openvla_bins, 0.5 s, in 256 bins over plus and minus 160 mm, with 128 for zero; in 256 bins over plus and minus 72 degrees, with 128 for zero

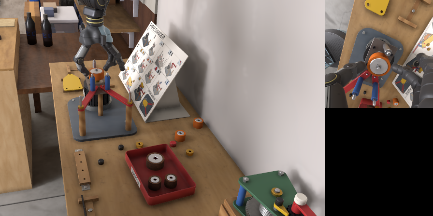R -253 -148 1333, -7 86 50, 77 -27 57, 62, tips 0 -44 171, 30 98 174, 0 41 171, -30 99 174. Camera 1572, 7 -86 -51

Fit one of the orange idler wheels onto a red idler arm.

149 84 72 128 137 133 114 128 129 127 128 142 118 128 128 127 128 142 118
